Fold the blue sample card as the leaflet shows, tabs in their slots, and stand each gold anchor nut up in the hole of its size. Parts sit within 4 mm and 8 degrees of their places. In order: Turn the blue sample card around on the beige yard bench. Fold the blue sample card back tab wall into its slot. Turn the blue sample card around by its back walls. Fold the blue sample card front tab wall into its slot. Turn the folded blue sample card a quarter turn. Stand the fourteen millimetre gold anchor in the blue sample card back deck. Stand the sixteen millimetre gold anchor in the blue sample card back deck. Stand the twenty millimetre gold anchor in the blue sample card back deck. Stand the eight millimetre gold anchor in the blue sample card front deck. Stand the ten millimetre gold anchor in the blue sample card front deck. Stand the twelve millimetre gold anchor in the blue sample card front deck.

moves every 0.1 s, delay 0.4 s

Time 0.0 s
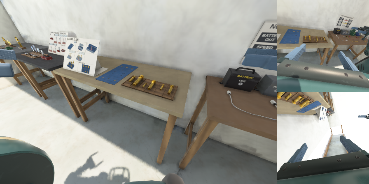C536 R561518308428507569431494428110e624577237 L438518298568529567570500429110e377574262 E517536

hold
R500498500 L500498500
R500493500e500493500 L500493500e500493500
R500487500e500486499 L500487500e500487500
R500480500e500480500 L500480500e500480500
R500476500e501476502 L500476500e499475501
R500473500e501475503 L500473500e498473502
R500476500e500477501 L500476500e499476501
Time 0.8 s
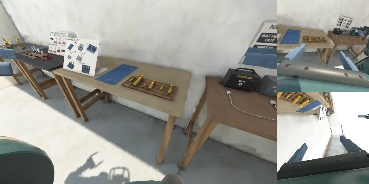C536 R561517308428507569431494428110e624578237 L438518298568529567570500429110e377574262 E517536

R500477500e500477500 L500477500e500477500
R500478500e500478499 L500478500e500478500
R500478500e500478500 L500478500e500478500
R500479500e500479500 L500479500e500479500
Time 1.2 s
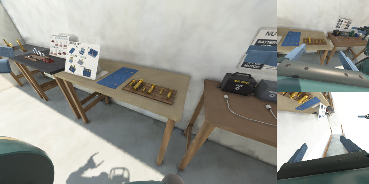C536 R561516308428507569431494428110e625576238 L438516298568529567570500428110e376572262 E517536

R500479500e500479500 L500479500e500479500
R500480500e500480499 L500480500e500480500
R500479500e500480500 L500479500e500480500
R500480500e500480500 L500480500e501481499
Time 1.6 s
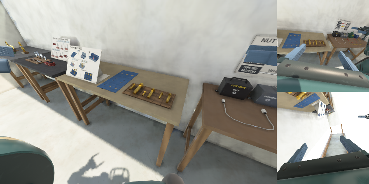C536 R561516308428507569431494428110e625576238 L438516298568529567570500429110e376572262 E517536

R500479500e500479500 L500479500e500479500
R500481500e500480499 L500481500e501481499
R500485500e499484497 L500485500e502486498
R500492500e498491496 L500492500e503493498
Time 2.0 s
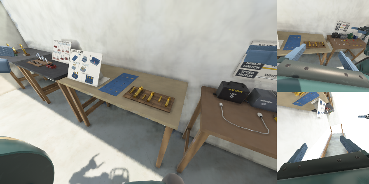C536 R561516308428507569431494428110e625576238 L438516298568529567570500429110e376572262 E517536

hold
hold
hold
hold
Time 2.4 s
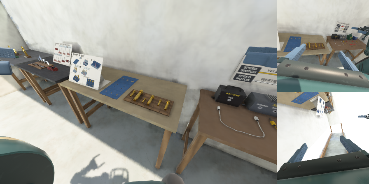C536 R561518308428507569431494428110e624577237 L438518298568529567570500428110e377574262 E517536

hold
E490506
E465522
E435541
E413554
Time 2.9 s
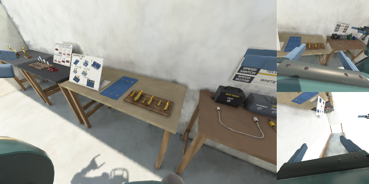C536 R561518308428507569431494428110e624578237 L438519298568529567570500428110e377574262 E517536

E411555
E432542
hold
hold
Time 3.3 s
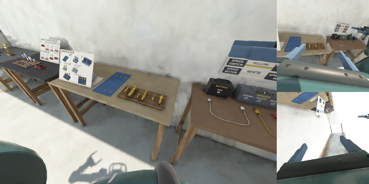C540 R552516315421507560439494421110e622576251 L431517291561529574577500437110e374573248 E511540

hold
hold
hold
hold
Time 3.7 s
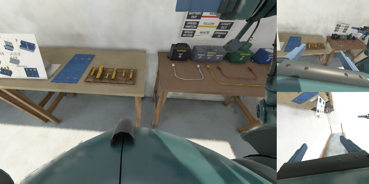C551 R522512329406507533467494406110e609572289 L415513269535529589593500464110e374568210 E493551

hold
B503501503
B510502509
B520504519
B531507528
B540510537
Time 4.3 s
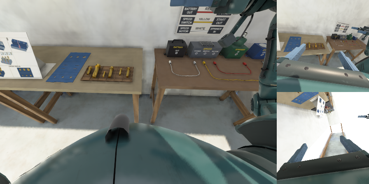C552 R520512329405507531469494405110e608572291 L414512267533529590594500465110e374568208 E491552

B548512545
R499500501 B555514552
B561516557
B565517561
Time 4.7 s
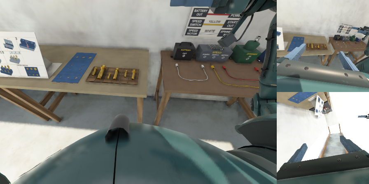C552 R520512329405506531469494405110e608572292 L414512267533529590594500465110e374568208 E491552

B567518564
B568518565
B568518564
B566518563
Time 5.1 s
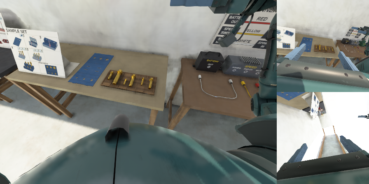C552 R520512329405507531469494405110e608571291 L414512267533529590594500465110e374568208 E491552

B562517559
B557515554
B550513548
B543511541
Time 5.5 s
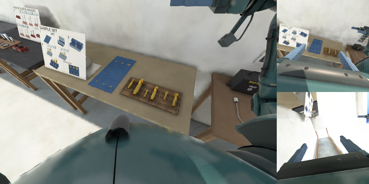C552 R520512329405507531469494405110e611571285 L414512267533529590594500465110e375568207 E491552

B534508532
B525505523
B514503513
hold
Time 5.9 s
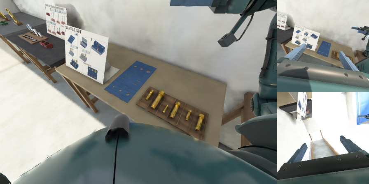C552 R520512329405507531469494405110e610571287 L414513267533529590594500465110e375568207 E491552

hold
hold
hold
hold
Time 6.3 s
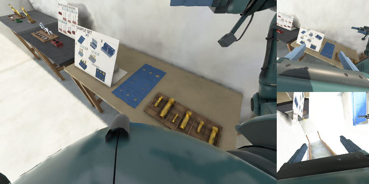C552 R520512329405507531469494405110e608571291 L414513267533529590594500465110e374568207 E491552

hold
hold
R495501500493497503486
R490503499487494507500
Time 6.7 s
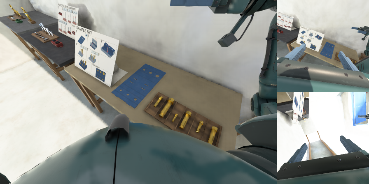C552 R520512329405507531469494405110e608571291 L414512267533529590594500465110e374568208 E491552

R488503499484493508500
R489503499483493508500
R489502500483493508500
R489502501483493508500
R490502501483494508500
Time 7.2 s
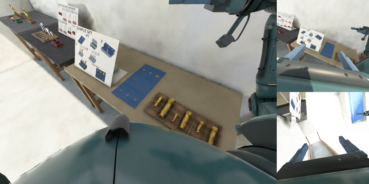C552 R518512329404505527473484405099e606573292 L414512267533529590594500465110e374568208 E491552

R491502502483494508500
R492501503482494508500
R492501504482495508500
R492501505482495508500
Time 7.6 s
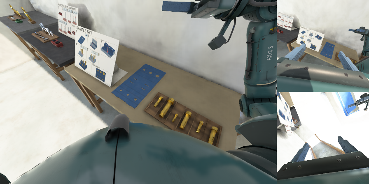C552 R513513329401499515487456411096e601577294 L414512267533529590594500465110e374568208 E491552

R493501505483495508500
R493501506483496508500
R494501507482496508500
R494500508482496508500
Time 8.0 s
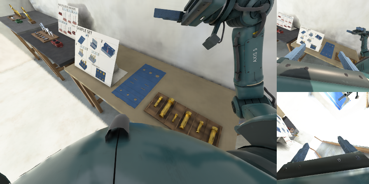C552 R510514330401491509499436423096e598579295 L414512267533529590594500465110e374568208 E491552

R494501510482496507500
R494502510482496508500
R495502511482496508500e489509499
R495502512482497508500e489509499
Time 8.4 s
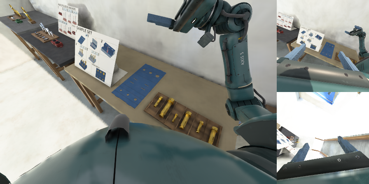C552 R507514332402482506512419442096e595582295 L414512267533529590594500465110e374568208 E491552

R495501512482497508500
R495502513482497508500
R496503515482497508500
R496504516482498508500
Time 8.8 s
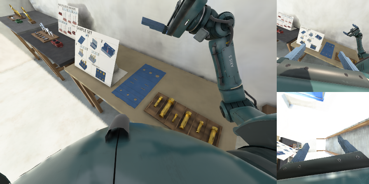C552 R505515337404473506524409466096e591586295 L414513267533529590594500465110e374568208 E491552

R496504516482498508500
R496504517482498508500
R496506518482499508500 L500501500499501499460
R496507519482499508500 L503505502495505496460
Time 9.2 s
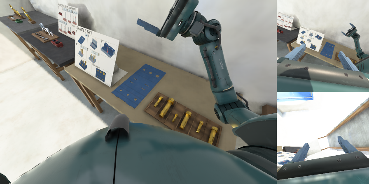C552 R503516342407464510535407492096e587588295 L414513267533529590594500465110e374568208 E491552

R497507519482499509500 L506510504491509492460
R497509520483500509500 L508512505489512490460
R497510521482500509500 L508513505489512490460
R498511522482500509500 L508512504489512490460
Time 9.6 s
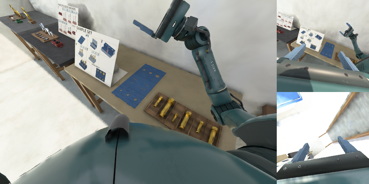C552 R501518349411457518546413517096e585590294 L414513267534529590594499465110e374568208 E491552

R499511522482501509500 L508512504488512490461
R499514522482502508500 L507511503488513489500
R500515523483502509500 L507510503489513489500
R501517523483502509500 L506509503489512489500
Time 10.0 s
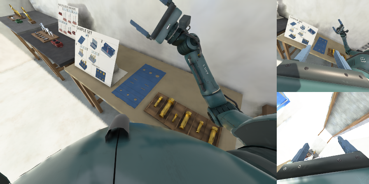C552 R500521358417452528556426539096e583592294 L417517269550536579586482453074e375569207 E491552

R502519524482503509500 L506509502489511489500
R504520524482504508500 L506509502489511489500
R506523524483505508500 L505508502489511488500
R511526525483507508500 L505507502489511488500
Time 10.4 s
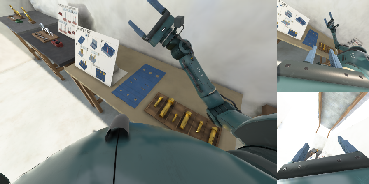C552 R499527368425451544566449556096e581593293 L420523271571538559570458442034e375570206 E491552

R515529525483509507500 L504507501489511488500
R521531524484511505500 L504507501489511488500e499495497
R525534523485512504500e520488500 L503507502488511488500
R528535522485513503500e519487500 L502506502488510487500
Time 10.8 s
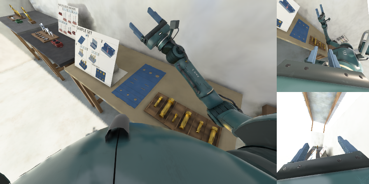C552 R501535377432455558573470562096e583592294 L422526272584534543554441440035e375570205 E491552

R530536522485513502500 L501505503489510487500
R528537520484513501500 L500505503489509487500
R525538518484512500500 L500506503488509487500
R519538514484511499500 L499506503488509487500
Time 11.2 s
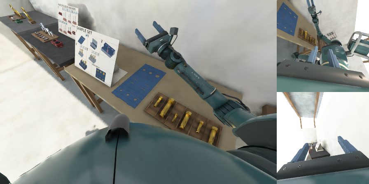C552 R510549389448467579584492553096e591587293 L424529272595521521530421446035e375568204 E491552

R513540511483510499500 L498506504488509487500
R504540508482508498500 L497506505488508487500
R496540504481506497500e496489513 L496507505488507487500
R489539501480505498500e492490514 L495507506487507487500
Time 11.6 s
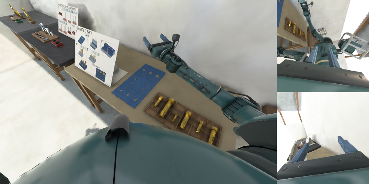C552 R521565397463486592593503537096e595583294 L425532273600504506507410457035e374566205 E491552

R485539498480504499500e487494513 L495507507487507487500
R480537496481504502500 L494508507487506487500
R478535494481506504500 L493509507486505487500
R476531492483508506500 L493510508486504487500
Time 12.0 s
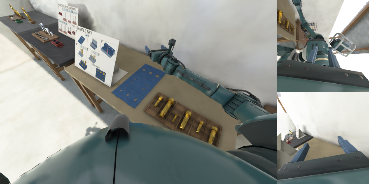C552 R523580399473508596596508527096e594581297 L424534275599488496487405472035e373565206 E491552

R478529490484509507500 L492511509486504487500e497495505
R483528489484511506500 L492512509486504487500
R488526488485513504500 L491513509485504488500
R490525485485513502500e475505504 L492514510485504488500
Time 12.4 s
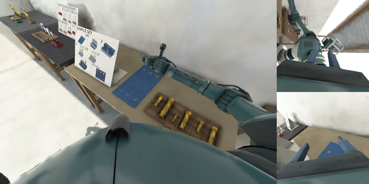C552 R515595398479534592597516517096e586581302 L421537278594468492467406492035e372564207 E491552

R490525482485513501500e475504503 L494515511485504488500
R489521479486514500500e473503503 L499514512485506488500
R488520476486514499500 L502514513486508489500
R487516473486514498500 L505514514486509489500
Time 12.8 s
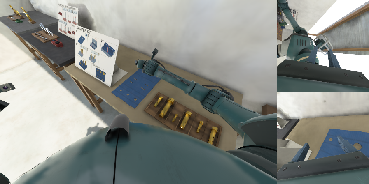C552 R507608393491555583596526494096e572585304 L417543282585447496448416516035e372563209 E491552

R487513471486514497500 L507514515486510489500
R486509468487515495500 L508514515486510490500
R487505467488515493500 L508514516486509490500
R487501467490513493500 L508515517485507490500
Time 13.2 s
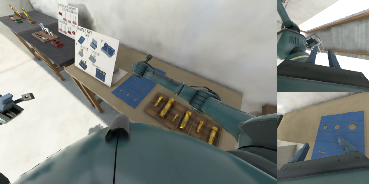C552 R503617384506570571593522470096e561587304 L417549287575433501438431538035e374570214 E491552

R490498471492511493500 L507515517486506490500
R494498482495507496500 L505510511491504494500
hold
hold
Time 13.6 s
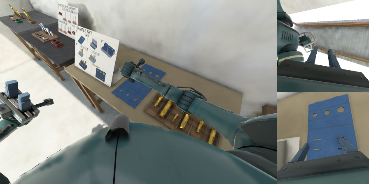C552 R498620372523580556586510451096e550587304 L420554292565424505436448556035e377577217 E491552

R500500501500500500500
hold
hold
hold
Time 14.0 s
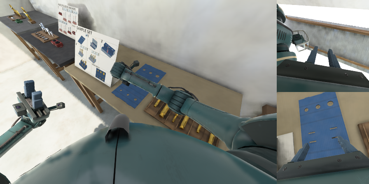C552 R495620364534582546581500441096e542586303 L422558297558419512435463566035e380582219 E491552

R505508505
R509517510500501500500
R511521512 L500500501
R508519510500501500500
R505516506e502500500
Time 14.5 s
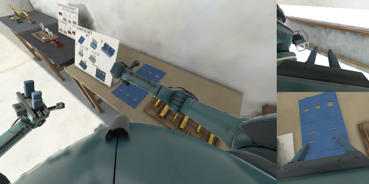C552 R495620364534582547581500441096e542586303 L422558297558420512435463566035e380582219 E491552

R502514502501501500497
R499508499501500500497
R498506496500500500497
R496507494
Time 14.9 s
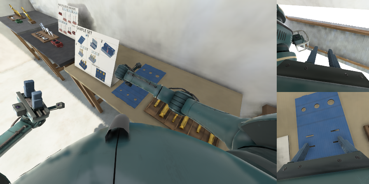C552 R499627369534582546580500440096e543587303 L422558297558420512435462566035e380582219 E491552

R495507493499500501497
R494507492
R495505494499500501497
hold
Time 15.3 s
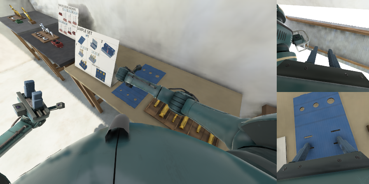C552 R499630369535581547580500440091e543587303 L422558297558420512435462566035e380582219 E491552

R498505497499500501497
hold
R499505498499500501497
hold
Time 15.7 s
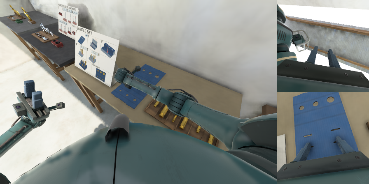C552 R498630367535581547580500440085e542588302 L422558297558420512435462566035e380582219 E491552

R499505498499500501497
hold
R499505499499500501497
hold
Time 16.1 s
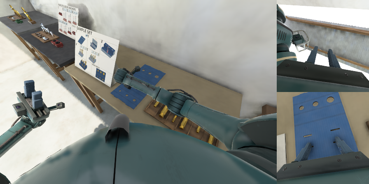C552 R498630367535581547580500440080e542588302 L422558297558420512435462566035e380582219 E491552

R499505499499500501497
hold
R499505499499500501497
hold
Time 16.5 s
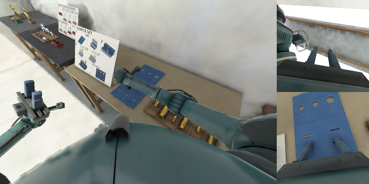C552 R498630367535581547580500439075e542588302 L422558297558420512435462566035e380582219 E491552

R500505499499500501497
R500505499499499501497
R500505499499499501497
R500505499499500500497
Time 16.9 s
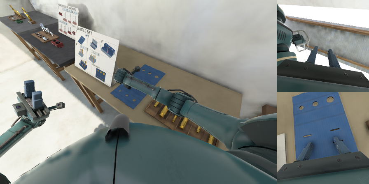C552 R497630367535581547580500439071e542588302 L422558297558420512435462566035e380582219 E491552

R500505499499500500497
R501505498499500501497
R501505498499500501497
R501505498499500501497
